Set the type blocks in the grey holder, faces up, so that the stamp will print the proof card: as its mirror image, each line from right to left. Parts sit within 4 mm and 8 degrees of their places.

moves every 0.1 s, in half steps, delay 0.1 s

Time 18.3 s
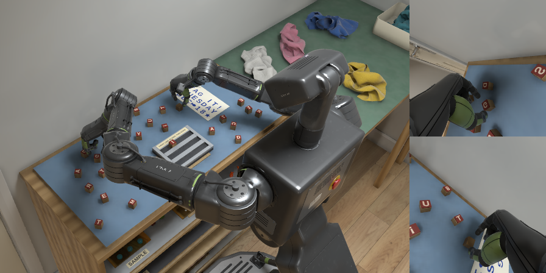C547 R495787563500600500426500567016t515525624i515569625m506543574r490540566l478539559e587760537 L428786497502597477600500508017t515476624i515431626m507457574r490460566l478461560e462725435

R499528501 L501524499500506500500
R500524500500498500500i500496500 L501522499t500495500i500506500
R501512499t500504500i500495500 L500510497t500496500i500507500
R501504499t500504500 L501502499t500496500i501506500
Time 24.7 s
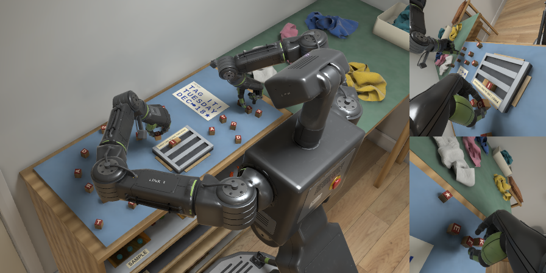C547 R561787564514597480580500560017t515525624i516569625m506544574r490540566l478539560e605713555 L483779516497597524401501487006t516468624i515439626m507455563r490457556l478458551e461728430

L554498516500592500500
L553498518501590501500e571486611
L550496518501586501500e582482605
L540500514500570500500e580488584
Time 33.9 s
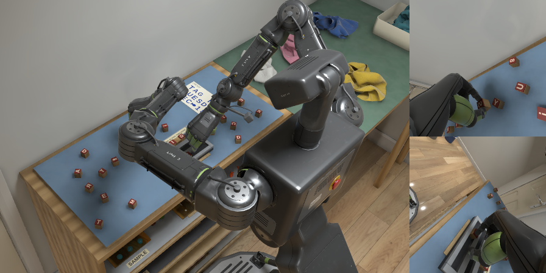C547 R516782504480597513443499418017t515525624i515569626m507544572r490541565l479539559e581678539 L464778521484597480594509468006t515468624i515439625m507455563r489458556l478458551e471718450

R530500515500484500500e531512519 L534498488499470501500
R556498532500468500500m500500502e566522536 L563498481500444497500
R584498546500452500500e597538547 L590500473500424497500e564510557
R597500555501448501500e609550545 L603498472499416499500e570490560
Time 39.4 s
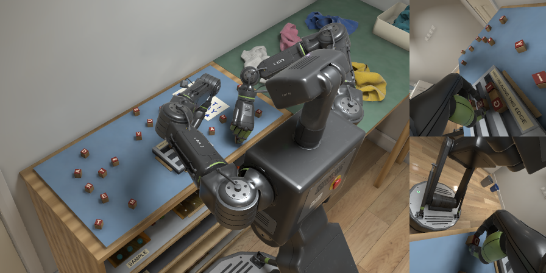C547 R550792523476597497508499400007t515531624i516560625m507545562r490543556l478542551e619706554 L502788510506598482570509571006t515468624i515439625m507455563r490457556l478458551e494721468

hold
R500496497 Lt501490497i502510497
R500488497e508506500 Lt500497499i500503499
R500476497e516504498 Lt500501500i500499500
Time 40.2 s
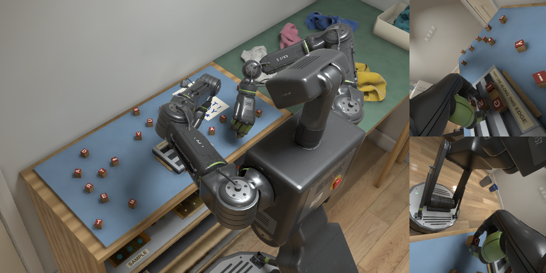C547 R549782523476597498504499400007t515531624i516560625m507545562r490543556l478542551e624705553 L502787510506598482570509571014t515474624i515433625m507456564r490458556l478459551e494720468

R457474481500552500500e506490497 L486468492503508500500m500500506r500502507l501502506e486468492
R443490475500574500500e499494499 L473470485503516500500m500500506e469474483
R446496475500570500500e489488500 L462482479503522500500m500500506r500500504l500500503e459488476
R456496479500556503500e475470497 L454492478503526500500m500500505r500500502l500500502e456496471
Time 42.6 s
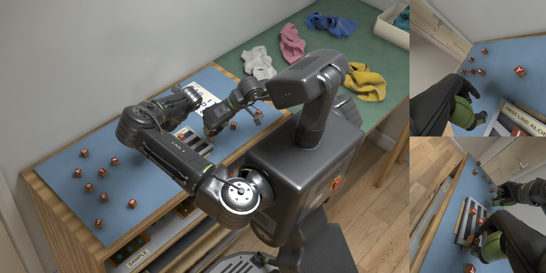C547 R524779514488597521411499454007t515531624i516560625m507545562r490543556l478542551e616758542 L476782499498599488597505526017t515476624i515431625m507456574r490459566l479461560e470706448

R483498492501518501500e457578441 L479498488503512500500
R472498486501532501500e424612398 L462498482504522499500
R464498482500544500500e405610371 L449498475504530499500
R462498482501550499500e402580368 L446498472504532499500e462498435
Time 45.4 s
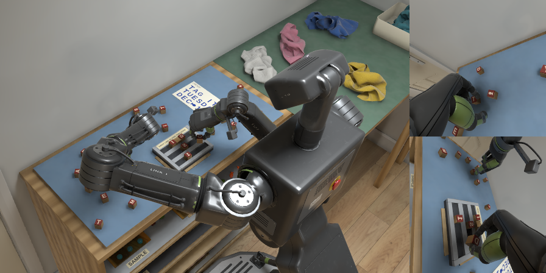C547 R514779511499597524400499497007t515531624i515561626m507545562r490543556l478542551e590786507 L448782487497600497595502470017t515476624i515431625m507456574r490459566l479461560e455703413

hold
R503496500500496500500
R503496500500492500500
R501494501499490501500
R500494503499488501500e497498500
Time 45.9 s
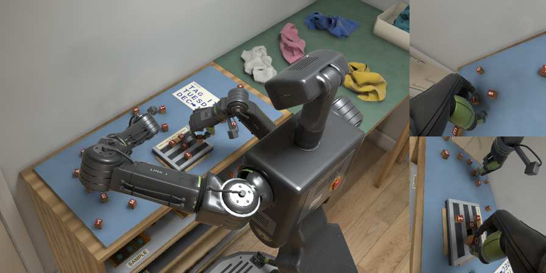C547 R514779511497597523400499492007t515531624i515561626m507545562r490543556l478542551e591785508 L448782487497600497595502470017t515476624i515431625m507456574r490459566l479461560e455703413

R500492503499484499500
R499492501499480499500
R497490503499478501500e493496504
R499488504499474501500e490496502
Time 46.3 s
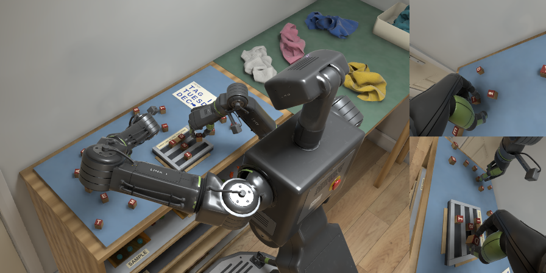C547 R513777511494597522403499478007t515531624i515561626m507545562r490543556l478542551e589785509 L448782487497600497595502470017t515476624i515431625m507456574r490459566l479461560e455703413

R499486504499470499500e489492509
R496486504499466499500e486488514
R496486504497462500500e482486516
R496482504497458500500e478482517
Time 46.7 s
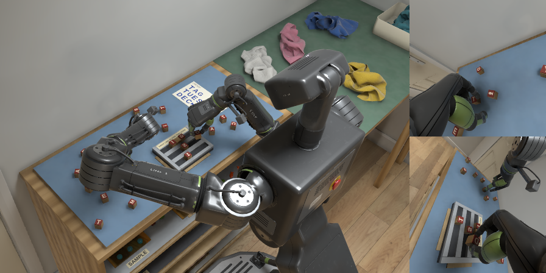C547 R512775512489598518412499453007t515531624i515561626m507545562r490543556l478542551e586782511 L448782487497600497595502470017t515476624i515431625m507456574r490459566l479461560e455703413

R494480506499452499500t502514496i503484495e473476522
R493478507499446499500e466470526
R490478507497442497500e464464529
R492478506497440497500e462460530
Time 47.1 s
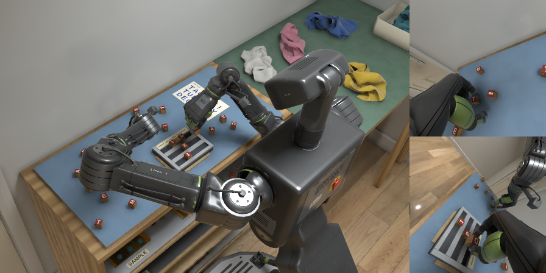C547 R510770514484598510442499419007t516531624i516561626m507545562r490543556l478542551e579776517 L448782487497600497595502470017t515476624i515431625m507456574r490459566l479461560e455703413

R490476504499438499500e464454532
R490478502499438499500e471446541
R492478500499436499500e478436551
R493482502500436497500e479428553
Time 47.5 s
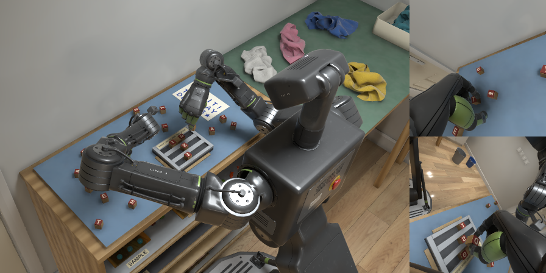C547 R507766514482598502481499402007t516531624i516561626m507545562r490543556l478542551e573764526 L448782487497600497595502470017t515476624i515431625m507456574r490459566l479461560e455703413

R493482502500436497500e478422548
R494484500500438497500e478420540
R494486497499444499500e478422531
R496488496500450500500e478426523
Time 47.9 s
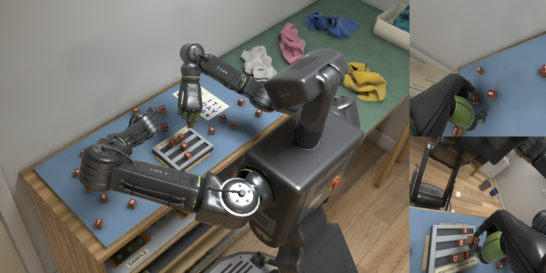C547 R505763513485599495527499404007t516531624i516561626m507545562r490543556l478542551e568747535 L448782487497600497595502470017t515476624i515431625m507456574r490459566l479461560e455703413

R497490497500452500500e476426516
R497490497500454500500e475426509
R499490496501456499500e473428502
R499492496501456499500e476430496
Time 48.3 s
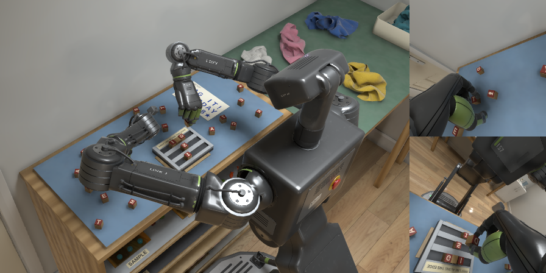C547 R504761512489599490559499420007t516531624i516561626m507545562r490543556l478542551e563731537 L448782487497600497595502470017t515476624i515431625m507456574r490459566l479461560e455703413

R500494497500458500500e474434492
R500492497500458500500e470434485
R500492497501456499500e469434478
R500494497503454500500e467434471
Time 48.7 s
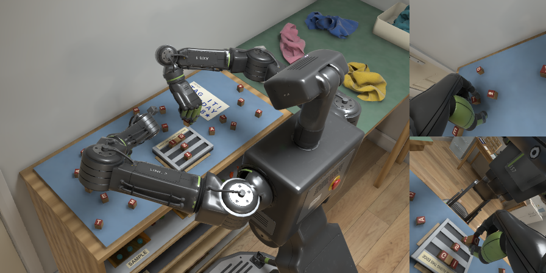C547 R504760512493599488582498443007t516531624i516561626m507545562r490543556l478542551e557716534 L448782487497600497595502470017t515476624i515431625m507456574r490459566l479461560e455703412

R499496496501450501500e471436466
R501496496503444500500e467442459
R501494496503438500500e471444455
R503494494503428500500e471452455 L503496500
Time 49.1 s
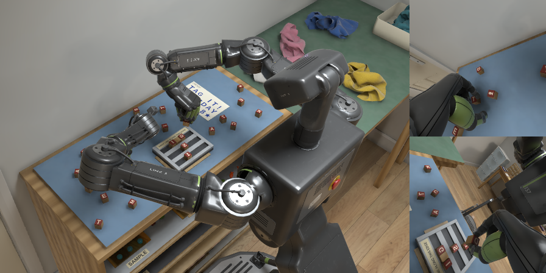C547 R503760511498599487598499482007t516531624i516561626m507545562r490543556l478542551e551702526 L448782487497600497595502470017t515476624i515431625m507456574r490459566l479461560e455703413

R506496494503414500500
R506500494503402500500
R507504496503402500500e499492496
R510504496503410500500e510502513
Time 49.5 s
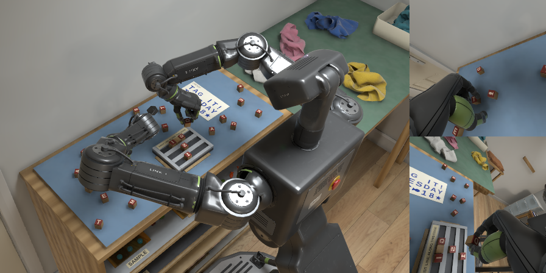C547 R504760510506599491587499550007t516531624i516561626m507545562r490543556l478542551e549697522 L448782487497600497595502470017t515476624i515431625m507456574r490459566l479461560e455703413

R513506498503418503500e516516527
R514506500501426504500e523518534
R514508500500432503500e523522534
R516508501501436501500e524530535
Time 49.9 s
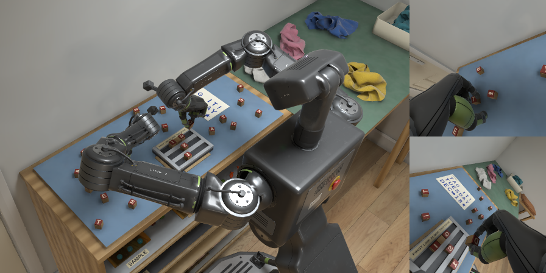C547 R507762510508600496545500589007t516531624i516561626m507545562r490543556l478542551e554700529 L448782487497600497595502470017t515476624i515431625m507456574r490459566l479461560e455703413

R520510503503440503500e532534539
R521510507501444504500e537540542
R524510510500444503500e544536543
R527512512500446503500e551518542
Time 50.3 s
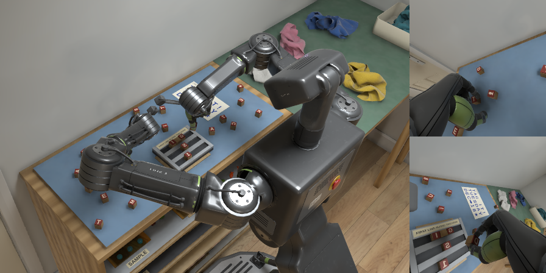C547 R511764512506600500501500600007t516531624i516561626m507545562r490543556l478542551e562708538 L448782487497600497595502470017t515476624i515431625m507456574r490459566l479461560e455702413

R527512512499450504500e556520540
R526508511499456504500e554542536
R523506511499466501500e548560531 Le500500500
R521508512499470501500e550562523
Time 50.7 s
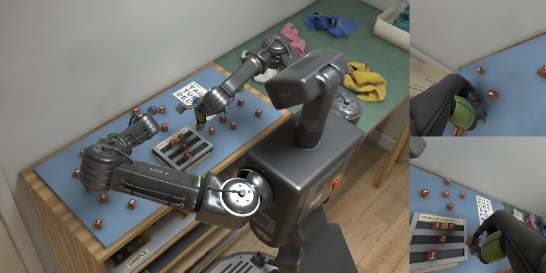C547 R516767514504600501468500595007t516531624i516561626m507545562r490543556l478542551e574716546 L448782487497600497595502470017t515476624i515431625m507456574r490459566l479461560e455703412

R521506515500470503500e555536523 Le500500500
R524506515500470503500e560514525
R524506512499472501500 L503500497500500500500
R520500511499476501500
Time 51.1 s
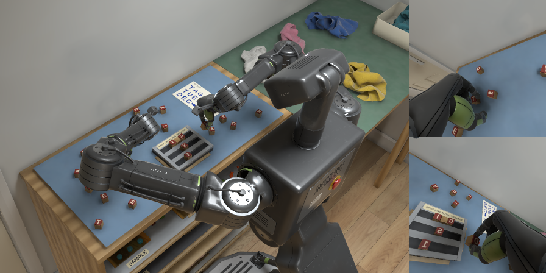C547 R520768518501600501447500585007t516531624i516561626m507545562r490543556l478542551e586721551 L448782487497600497595502470017t515476624i515431625m507456574r490459566l479461560e455702413

R520504511499478501500
R517500511499482501500t503514496
R516500510499484501500
R513500507499486501500
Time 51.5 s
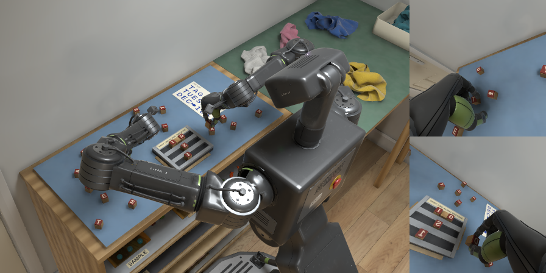C547 R523769520501600500435500576007t517531624i516560626m507545562r490543556l478542551e596721553 L448782487497600497595502470017t515476624i515431625m507456574r490459566l479461560e455702413

R510500507500488500500
R507500504500492500500
R506498503500494500500
R504498501
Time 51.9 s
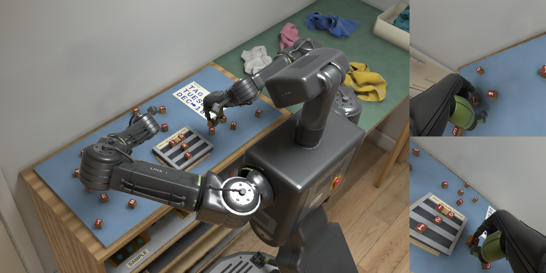C547 R525769521501600500430501571007t517531624i516560626m507545562r490543556l478542551e600721554 L448782487497600497595502470017t515476624i515431625m507456574r490459566l479461560e455702413

R504498501501498501500
hold
hold
R487504490501500499500 L486500497501496499500
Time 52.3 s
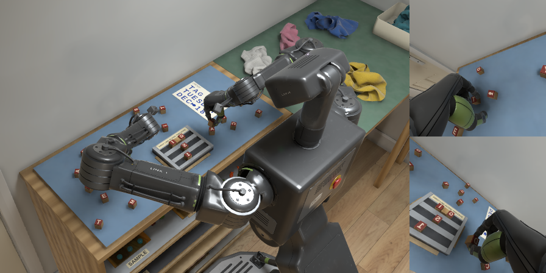C547 R525769522500600500429500571007t517531624i516560626m507545562r490543556l478542551e601721554 L448782487497600497595502470017t515476624i515431625m507456574r490459566l479461560e455702413

R469512478504500496500 L465502493501490499500
R439524460511500489500 L432508484501480499500
R414534444515500484500t500514496i502485494 L402510477504472499500
R402536438518500484500 L389508476506468497500
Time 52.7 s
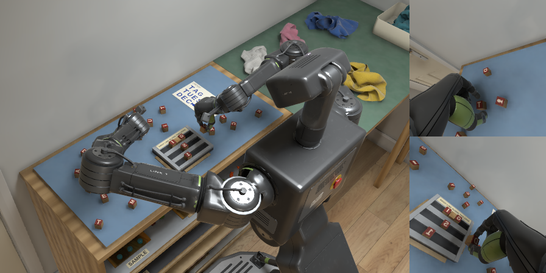C547 R510776513510599509429501571007t517531624i516560626m507545562r490543556l478542551e580723549 L431784484499600499599501487017t515476624i515431625m507456574r490459566l479461560e454705410

R406534439517500486500e366492425 L395506476504470499500e499516501
R433526454513500490500e404486438 L423506481503476500500e500512508
R463516472508500494500 L456506491501486501500e502508510
R487506490 L484500499501494501500e500508508
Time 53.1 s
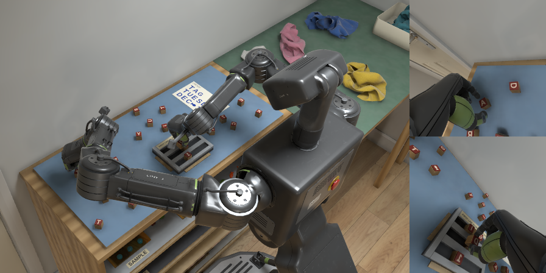C547 R497781504517597517429500571007t516531624i516560625m507545562r490543556l478542551e559722535 L416786480500600501600500501017t515476624i515431625m507456574r490459566l479461560e454708410

Le500504503
R503498500
hold
hold
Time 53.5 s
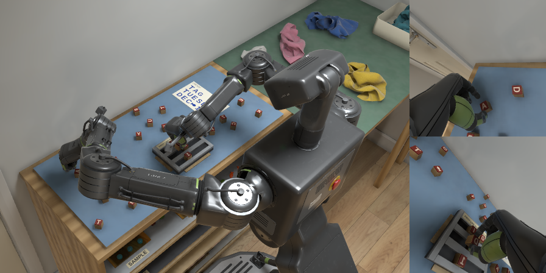C547 R497781504517597517429500571007t516531624i516560625m507545562r490543556l478542551e558722535 L415786480500600501600500502017t515476624i515431625m507456574r490459566l479461560e454708410

hold
R504512501500498500500 L503512500500502500500t500496500i500505500
R507524504 L503524500500506500500
R507524507 L503520500i500506500
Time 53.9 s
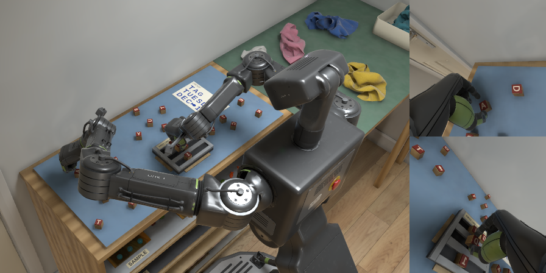C547 R497784504517597518429500570007t516531624i516560625m507545562r490543556l478542551e558723535 L415789480500600501600500500013t515473624i515434626m507456574r490459566l479461560e454710410

R507518504 L501510499t500497500i501506500
R506516503 L501504499t500497500i501506500
R504512501 Lt500497500i501506500
R504506501 Lt500498500i500503499
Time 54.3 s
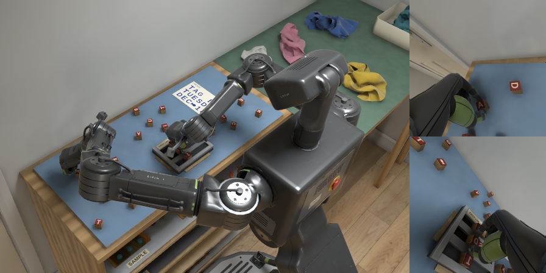C547 R498788505517597517429500570007t516531624i516560625m507545562r490543556l478542551e559725535 L415791480500600501600500499008t515471624i516439626m507456574r490459566l479461560e454711410

R503500500 Lt501493498i501508497m500500498r500500498l500500498
Lt501487496i502513495m500500497r500500497l501500497
Lt501486496i502513495
Rt500511497i501489496 L503496500t501485496i502514495m500500497r500500497l501499497
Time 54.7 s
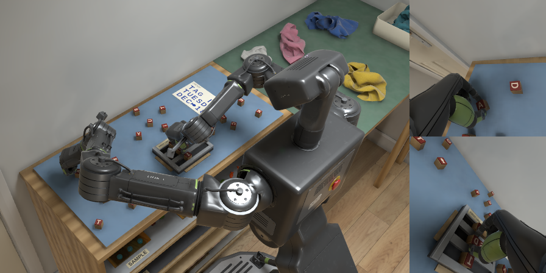C547 R498789505517597517429500570007t516531624i516560625m507545562r490543556l478542551e559725535 L415791480500600501600500499007t515470624i516441625m507456571r490459563l479461557e454711410

Rt500504499i500496499 L503486500m500500497r500500497
Rt500499500i500501500 L503474500m500500497l500500498
R503496500t500497500i500503500 L503464500m500500497r500500497l500500498
R503494500t500495500i500504500 L503456500
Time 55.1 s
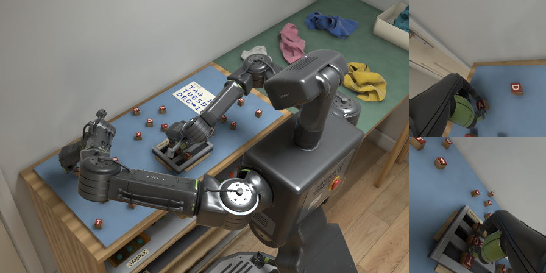C547 R498788505517597517429500570010t516529624i516562626m507545562r490543556l478542551e559725535 L415787480500600501600500500007t515470624i516441625m507456568r490459560l479461555e454709409

R503484500t500493500i500508500m500499505r500498504l500499503 L503452500m500500497r500499497l500499498e501478496
R504474501499502501500t500496500i500506500m500499504r500499503 L503458500e503476497
R506470503499512501500t499499500m499500506r500498507l501498506 L503474500m500500497r500499498l500499498
R510472507500526500500i499500500m499500506r500499504l500499503
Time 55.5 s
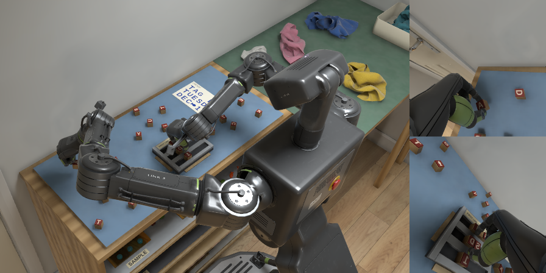C547 R498784506517597516431500573018t516524624i516569626m507544567r490541559l478540554e559723536 L415779480500600501600500499007t515470624i516441625m507456565r490459558l478460552e454704408

R514482514500550500500m499500506e477474480
R519494521500574500500m500500502r500500502l500500502e466450472 Lt502485496i502513496m500499498r500499499l500499499e500502503
R522498527500588500500m500500502r500500502e463438467 Le501504501
R527498527499594499500m500500502r500500502e470440465
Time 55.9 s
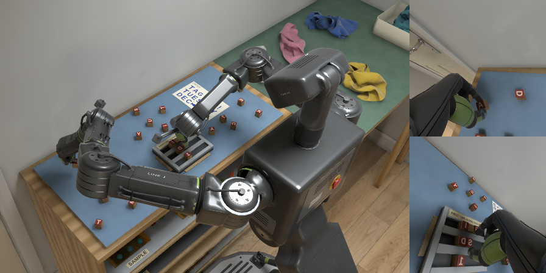C547 R502783509523597506475500597017t515525624i515569626m506544571r490540563l478539557e553715530 L415779480500600501600500499007t515470624i516440626m507455563r490458556l478458551e454705408

R526492528500596500500r500500502l501500502e480462475
R527496529500596500500r500500502e489504489
R529500528500594500500m500500501e497506497
R531502528500594500500e503490500 L506500503
